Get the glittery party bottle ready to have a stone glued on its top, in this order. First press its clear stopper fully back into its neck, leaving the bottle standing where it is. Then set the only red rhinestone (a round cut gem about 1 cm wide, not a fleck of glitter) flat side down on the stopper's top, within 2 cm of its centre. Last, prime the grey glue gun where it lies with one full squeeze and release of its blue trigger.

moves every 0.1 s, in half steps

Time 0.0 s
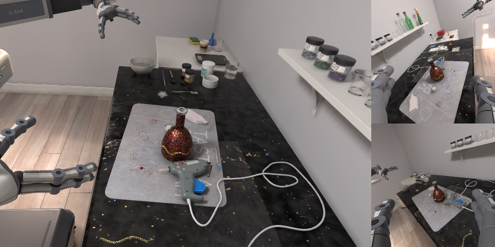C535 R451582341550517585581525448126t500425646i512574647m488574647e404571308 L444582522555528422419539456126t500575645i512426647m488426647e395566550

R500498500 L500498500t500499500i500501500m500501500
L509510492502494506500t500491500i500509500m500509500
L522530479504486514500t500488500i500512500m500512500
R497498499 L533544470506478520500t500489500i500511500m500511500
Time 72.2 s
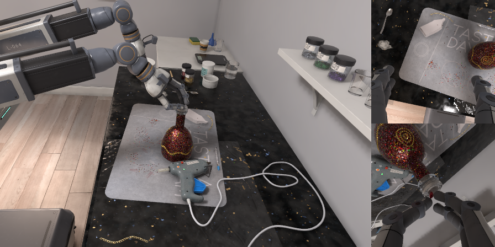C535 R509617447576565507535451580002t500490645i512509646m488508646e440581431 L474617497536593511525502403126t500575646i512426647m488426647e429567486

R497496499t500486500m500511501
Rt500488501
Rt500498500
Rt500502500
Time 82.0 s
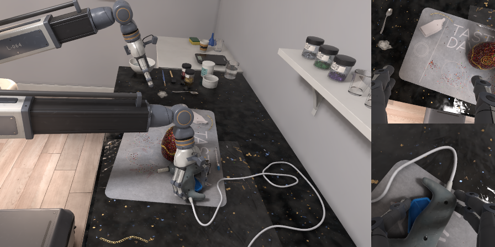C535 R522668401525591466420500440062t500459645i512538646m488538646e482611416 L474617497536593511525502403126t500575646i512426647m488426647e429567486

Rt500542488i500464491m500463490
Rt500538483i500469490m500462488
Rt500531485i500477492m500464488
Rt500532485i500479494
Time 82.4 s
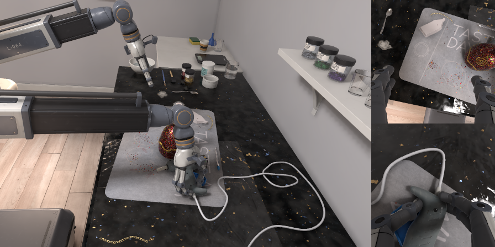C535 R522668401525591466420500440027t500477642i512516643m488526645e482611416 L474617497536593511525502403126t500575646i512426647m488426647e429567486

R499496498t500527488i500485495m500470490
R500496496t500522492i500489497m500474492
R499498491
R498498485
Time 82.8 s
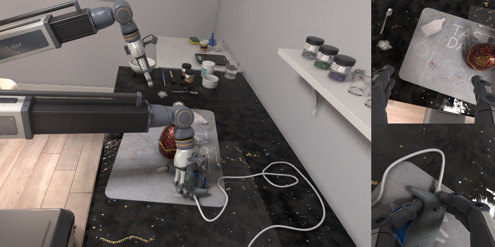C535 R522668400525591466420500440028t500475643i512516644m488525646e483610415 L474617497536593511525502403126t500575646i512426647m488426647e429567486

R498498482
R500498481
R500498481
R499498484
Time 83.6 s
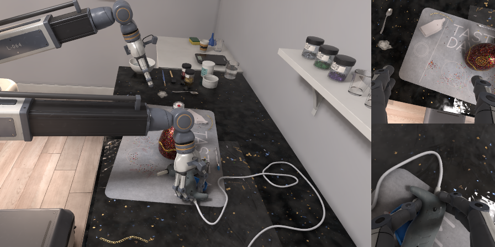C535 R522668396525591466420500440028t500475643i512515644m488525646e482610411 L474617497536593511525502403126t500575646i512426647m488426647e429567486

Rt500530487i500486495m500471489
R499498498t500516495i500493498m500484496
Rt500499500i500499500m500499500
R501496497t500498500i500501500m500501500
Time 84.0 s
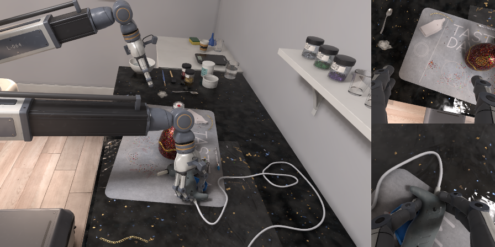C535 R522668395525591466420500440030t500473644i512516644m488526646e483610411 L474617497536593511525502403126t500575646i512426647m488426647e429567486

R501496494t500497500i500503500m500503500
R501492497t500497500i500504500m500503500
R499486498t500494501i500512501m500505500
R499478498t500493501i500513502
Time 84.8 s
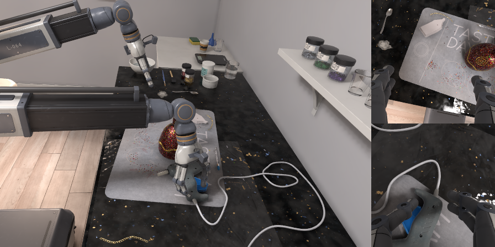C535 R522658395525591466420500440048t500466645i512531646m488532646e482603410 L474617497536593511525502403126t500575646i512426647m488426647e429567486

R469430489i500501500
R450428482
R436432477
R431444473
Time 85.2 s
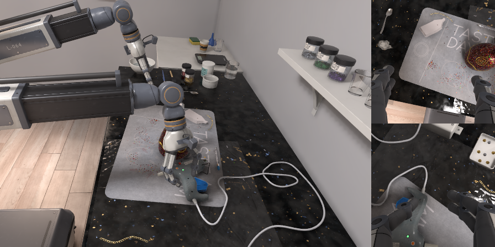C535 R511644391526591467420500440049t500466645i512532646m488532646e473591407 L474617497536593511525502403126t500575646i512426647m488426647e429567486

R436458474
R453474482
R479488492
hold
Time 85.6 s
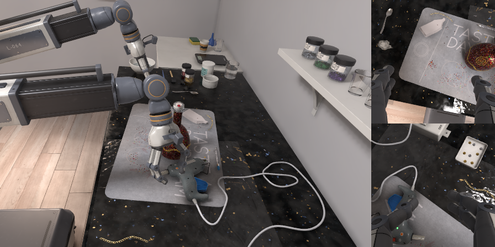C535 R504639388525591467420500440049t500466645i512532646m488533646e463586403 L474617497536593511525502403126t500575646i512426647m488426647e429567486

hold
hold
hold
hold
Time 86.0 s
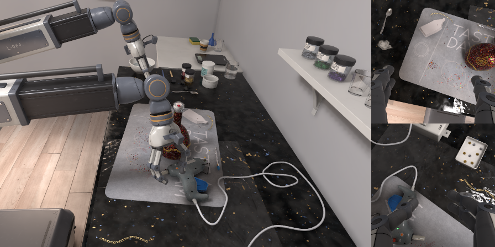C535 R504639388525591466420500440049t500466645i512532646m488533646e463586403 L474617497536593511525502403126t500575646i512426647m488426647e429567486

hold
R497496499
hold
hold
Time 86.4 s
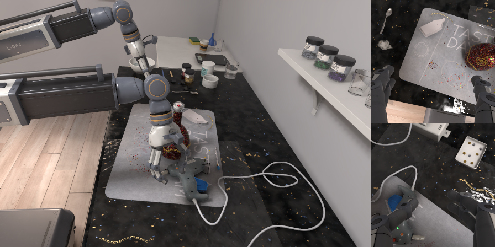C535 R504639388525591466420500440049t500466645i512532646m488533646e463586404 L474617497536593511525502403126t500575646i512426647m488426647e429567486

done
